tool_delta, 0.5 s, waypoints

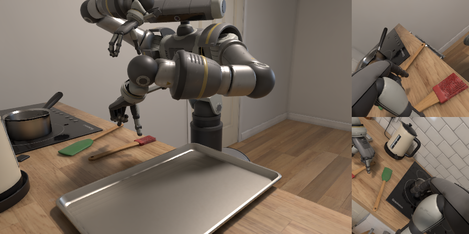R -172 53 963, 0 100 0, -72 0 -69, 81, tips 13 -10 103, 18 89 104, 3 90 105, -11 90 102, -24 88 86. L -141 247 716, -2 100 6, 70 5 -71, 61, tips 13 11 103, 13 -89 104, 5 -37 63, -8 -33 56, -18 -32 51. Camera 307, -1 29 96, 100 3 0

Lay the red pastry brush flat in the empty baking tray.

R500500500 L493502504494497505501t500500500i500500500m500500500r500500500l500500500
